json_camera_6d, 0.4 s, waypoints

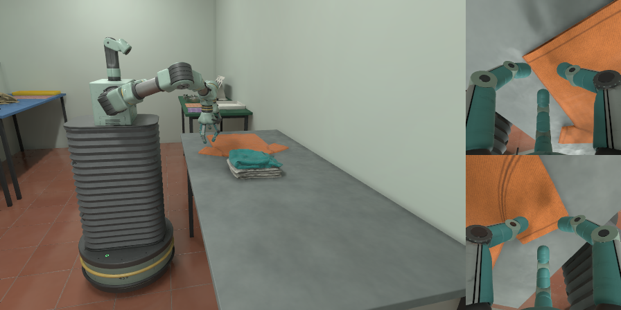R -135 -82 1471, -2 95 32, -98 5 -21, 43, tips 0 -30 146, 25 14 146, -26 15 146. L -135 -182 1769, -2 95 32, 98 -5 21, 38, tips 0 28 146, 23 -13 146, -23 -13 146. Base. Camera 473, 2 -95 -32
{"right": {"position": [-0.135, -0.082, 1.471], "rotation": [0.215, 0.315, -0.924, -0.976, 0.048, -0.210], "gripper": 0.043, "thumb": [0.000, -0.030, 0.146], "index": [0.025, 0.014, 0.146], "middle": [-0.026, 0.015, 0.146]}, "left": {"position": [-0.135, -0.182, 1.769], "rotation": [-0.214, -0.319, 0.923, 0.977, -0.050, 0.209], "gripper": 0.038, "thumb": [0.000, 0.028, 0.146], "index": [0.023, -0.013, 0.146], "middle": [-0.023, -0.013, 0.146]}, "base": [0.000, 0.000, 0.000]}

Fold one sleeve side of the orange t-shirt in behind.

{"right": {"position": [-0.145, -0.050, 1.481], "rotation": [0.227, 0.318, -0.921, -0.974, 0.053, -0.221], "gripper": 0.043, "thumb": [0.000, -0.030, 0.146], "index": [0.026, 0.015, 0.147], "middle": [-0.025, 0.014, 0.147]}, "left": {"position": [-0.143, -0.148, 1.773], "rotation": [-0.231, -0.315, 0.921, 0.973, -0.060, 0.224], "gripper": 0.037, "thumb": [0.000, 0.027, 0.146], "index": [0.023, -0.014, 0.147], "middle": [-0.023, -0.013, 0.147]}, "base": [0.000, 0.000, 0.000]}
